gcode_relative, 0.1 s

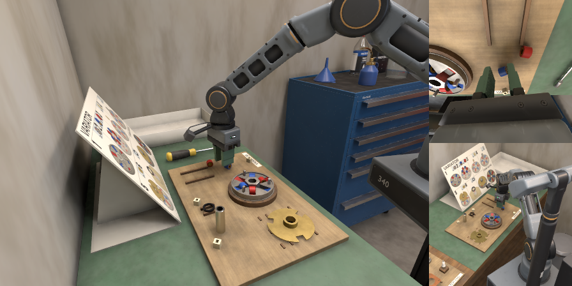R 559 -218 54, 0 0 -100, 45 -90 0, 27. Camera 632 417 403, -7 -90 -42, -99 10 -5

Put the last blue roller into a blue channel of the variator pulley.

G91 G1 X0.0 Y0.7 Z-0.1 A0.0 B0.0 C3.6 S27.1
